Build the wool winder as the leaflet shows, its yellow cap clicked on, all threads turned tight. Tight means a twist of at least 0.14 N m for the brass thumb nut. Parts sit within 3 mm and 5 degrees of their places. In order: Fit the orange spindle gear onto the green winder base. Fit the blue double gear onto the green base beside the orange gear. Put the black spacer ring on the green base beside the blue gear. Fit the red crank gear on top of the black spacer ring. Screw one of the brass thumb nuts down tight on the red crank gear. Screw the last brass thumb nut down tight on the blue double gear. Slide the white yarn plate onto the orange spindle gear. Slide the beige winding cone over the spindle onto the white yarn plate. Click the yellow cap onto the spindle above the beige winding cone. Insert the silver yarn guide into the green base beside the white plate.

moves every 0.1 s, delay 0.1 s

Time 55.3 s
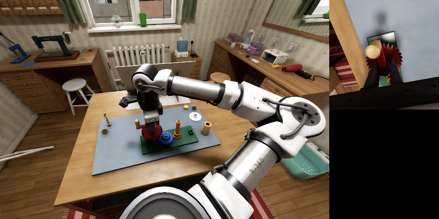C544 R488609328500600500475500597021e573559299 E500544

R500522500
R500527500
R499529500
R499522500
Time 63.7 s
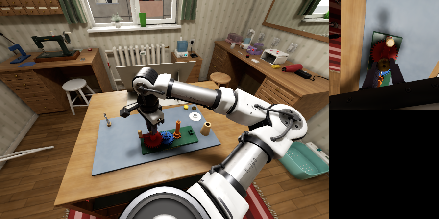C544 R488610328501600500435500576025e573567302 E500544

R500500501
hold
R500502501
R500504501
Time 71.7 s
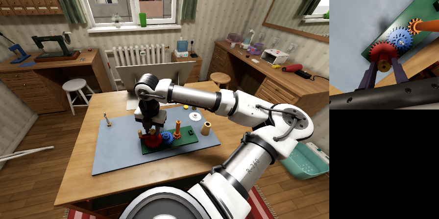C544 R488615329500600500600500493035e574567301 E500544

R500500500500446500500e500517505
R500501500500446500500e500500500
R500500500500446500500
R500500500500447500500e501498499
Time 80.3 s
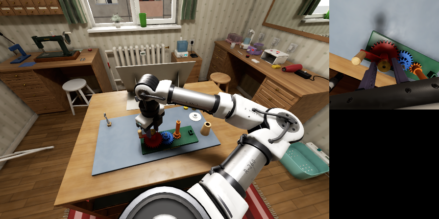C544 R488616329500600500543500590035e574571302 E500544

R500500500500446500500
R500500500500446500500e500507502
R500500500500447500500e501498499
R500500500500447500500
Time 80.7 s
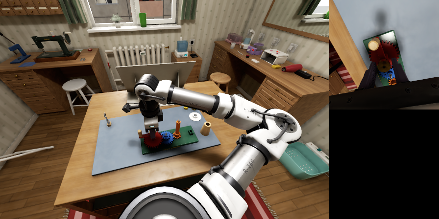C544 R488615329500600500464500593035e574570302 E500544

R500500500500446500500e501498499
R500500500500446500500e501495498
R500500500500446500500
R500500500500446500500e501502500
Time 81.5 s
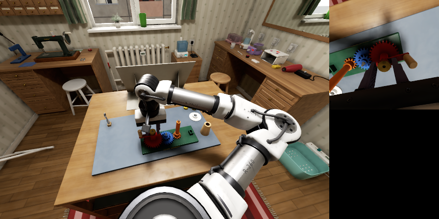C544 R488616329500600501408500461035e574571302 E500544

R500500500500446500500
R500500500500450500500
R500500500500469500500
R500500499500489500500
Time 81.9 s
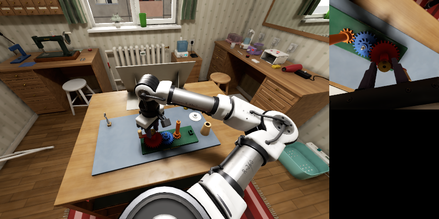C544 R488616329500600501452501413035e574574303 E500544

R500500500500498500500
R500500500500500500465
hold
hold
hold
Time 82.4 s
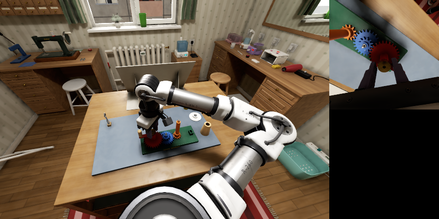C544 R488616329500600501453501412035e574574303 E500544

hold
hold
R500500500500502500500
R500500500500514500500
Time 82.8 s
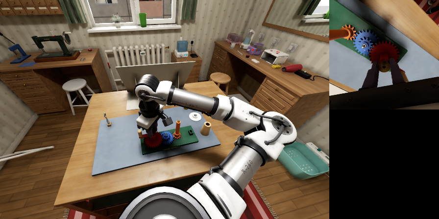C544 R488616329500600501453501412025e574574303 E500544

R500500500500528500500
R500500500500540500500
R500500500500548500500
R500500500500552500500
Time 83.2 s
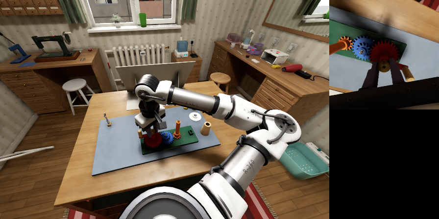C544 R488616328500600501418500442025e574569302 E500544

R500500501500553500500
R500500501500553500500
R500499501500553500500
R500499501500552500500e498477493
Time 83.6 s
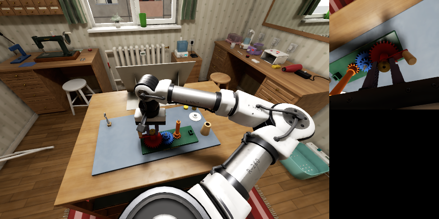C544 R488616329500600501401500517025e574561299 E500544

R500499501500552500500
R500499501500553500500
R500499501500553500500
R500499501500553500500e500495498
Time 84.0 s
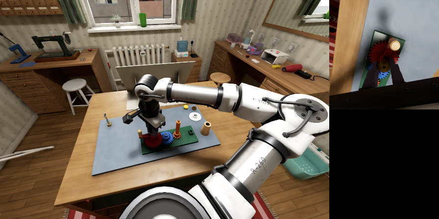C544 R488616328500600500443500582025e573552296 E500544

R500499501500553500500e500502501
R500499501500553500500e501505502
R500499501500553500500
R500499501500552500500e501501500
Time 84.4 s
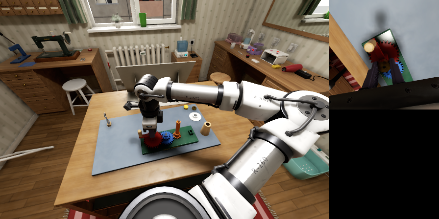C544 R488616328500600500518500598025e573552296 E500544

R500499501500552500500e500500500
R500499501500553500500e500500500
R500499501500553500500e500499500
R500499501500553500500e501503501
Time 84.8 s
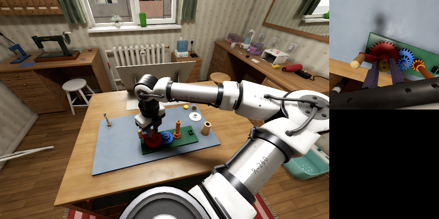C544 R488616328500600500582500557025e573552296 E500544

R500499501500553500500e501501500
R500499501500553500500e500496498
R500499501501552500500e500500500
R500499501501552500500
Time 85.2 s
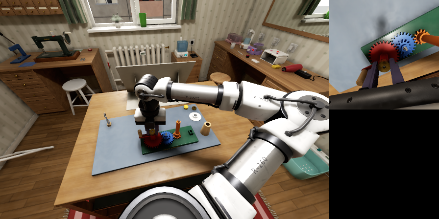C544 R488616328500600500598500482025e573553296 E500544

R500499501500553500500e501501500
R500499501500553500500e500500500
R500499501500553500500e500500500
R500499501500553500500e500498499
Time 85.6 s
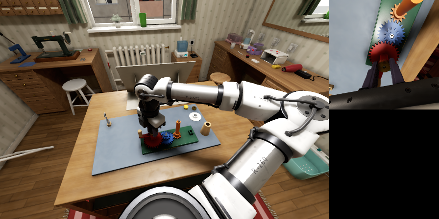C544 R488616328500600500557500418025e573552296 E500544

R500498501500549500500
R500498501500531500500e498491497
hold
R500498501500502500500
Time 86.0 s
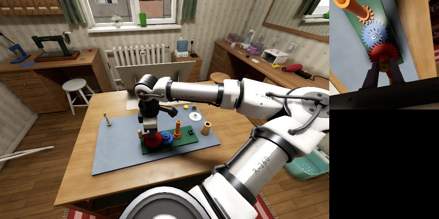C544 R488616328500600500504500400025e572550295 E500544

hold
hold
R500500500
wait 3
R500500500500500500510
hold
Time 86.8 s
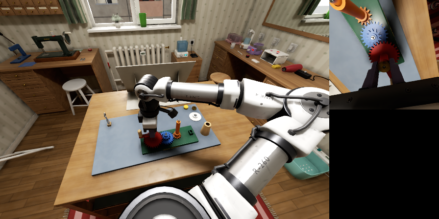C544 R488616328500600500503500400025e572550295 E500544

hold
hold
hold
R500500500500493500500
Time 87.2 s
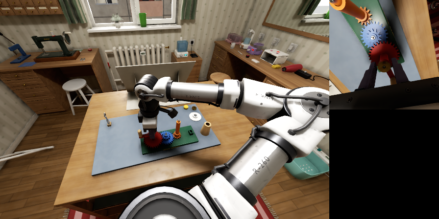C544 R488616328500600500503500400035e572550295 E500544

R500499500500485500500
R500499501500470500500
R500500500500456500500
R500501500500448500500e504524508
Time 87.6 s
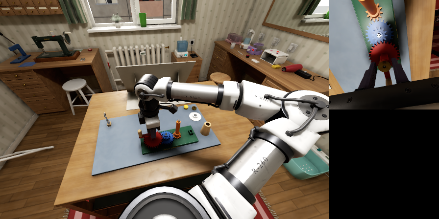C544 R488616329500600500544500410035e573554297 E500544

R500500500500446500500
R500500500500446500500
R500500500500447500500
R500500500500447500500e501520506
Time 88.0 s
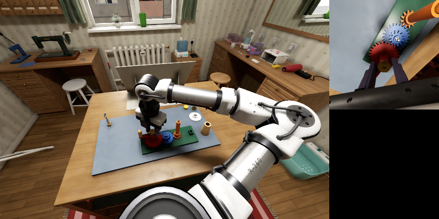C544 R488616329500600500595500469035e574564300 E500544

R500501500500446500500
R500501500500446500500
R500500500500446500500e499512504
R500500500500447500500e500500500
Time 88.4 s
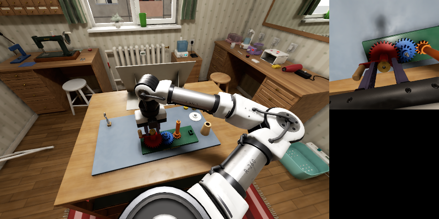C544 R488616329500600500588500547035e574571302 E500544

R500500500500447500500
R500500500500446500500e501497499
R500500500500446500500e501497499
R500500499500446500500
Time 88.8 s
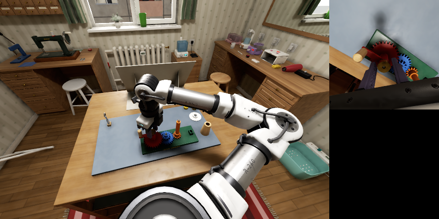C544 R488616329501600500527499596035e574570302 E500544

R500500500500446500500e500501500
R500500501500447500500e500496499
R500500500500447500500
R500500500500446500500e502497498
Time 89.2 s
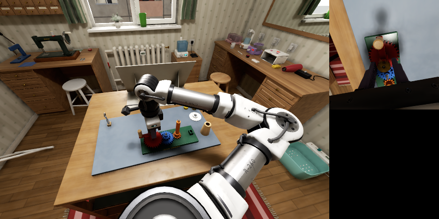C544 R488616329501600501450500587035e574571303 E500544

R500500500500446500500
R500499500500446500500e500505501
R500500500499446500500e500499500
R500500500499447500500e501497499
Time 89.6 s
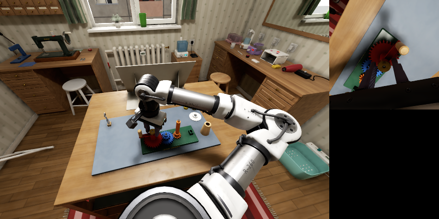C544 R488615329500600501403500524035e574571302 E500544

R500500500500447500500e500500500
R500500500500446500500e500496499
R500500500500446500500
R500500500500446500500
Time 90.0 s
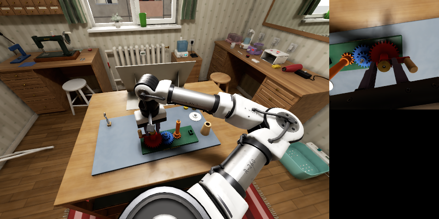C544 R488615329500600500415500447035e574571302 E500544

R500501500500448500500
R500500500500465500500
R500500500500485500500
R500500500
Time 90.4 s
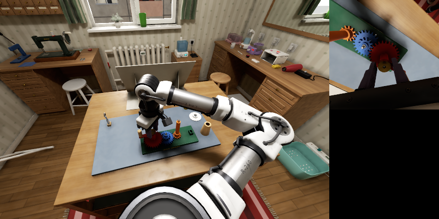C544 R488616329500600501453501412035e574576304 E500544

R500500500500500500465
hold
hold
hold
hold
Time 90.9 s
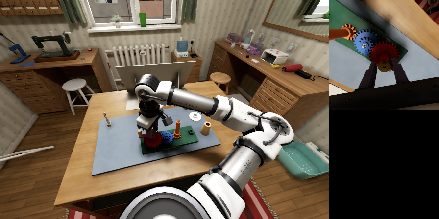C544 R488616329500600500453500412026e574576304 E500544

hold
R500500500500501500500
R500500500500512500500
R500500500500525500500
R500500500500538500500
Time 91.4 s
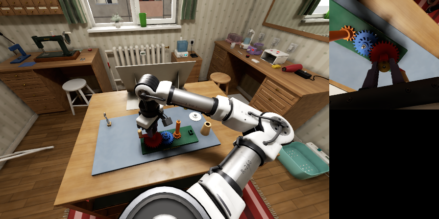C544 R488616329500600500443500418025e574574303 E500544

R500500500500547500500
R500500500500551500500
R500500500500553500500
R500500500500553500500e499478494
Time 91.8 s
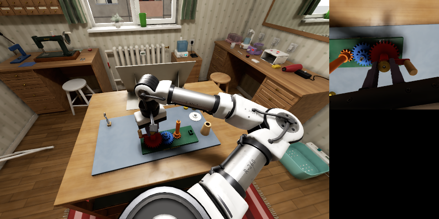C544 R488616329500600501403500474025e574568301 E500544

R500500500500553500500
R500500500500553500500
R500500501500552500500
R500499501500552500500
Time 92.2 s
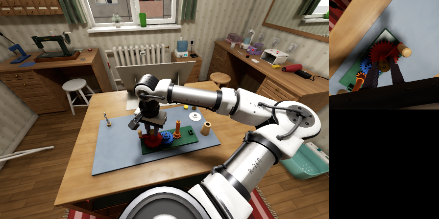C544 R488616328500600501414500550025e574559298 E500544

R500499501500553500500
R500499501500553500500e497484495
R500499501500553500500e500495498
R500499501500553500500e500500500
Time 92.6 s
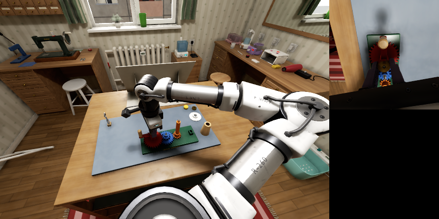C544 R488616328500600500475500597025e573553296 E500544

R500499501500552500500e501503501
R500499501500552500500e500497499
R500499501500553500500e500502501
R500499501500553500500
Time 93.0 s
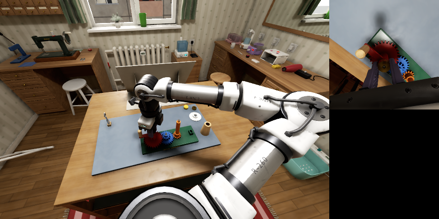C544 R488616328500600500550499586025e573553296 E500544

R500499501500553500500e500501501
R500499501500553500500e501501500
R500499501500552500500e500499500
R500499501500552500500e500500500
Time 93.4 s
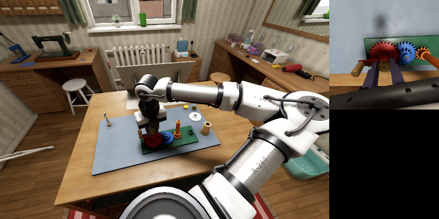C544 R488616328500600500597500525025e573552296 E500544

R500499501500553500500e501501500
R500499501500553500500e501503501
R500499501500553500500e500496498
R500499501500553500500e500501500
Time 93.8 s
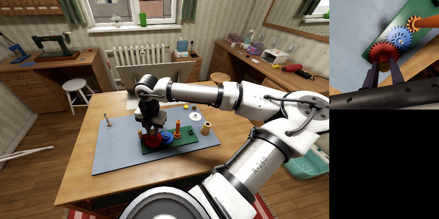C544 R488616328500600500586500449025e573552296 E500544

R500499501500553500500e500498499
R500499501501553500500
R500499501500551500500
R500499501500535500500
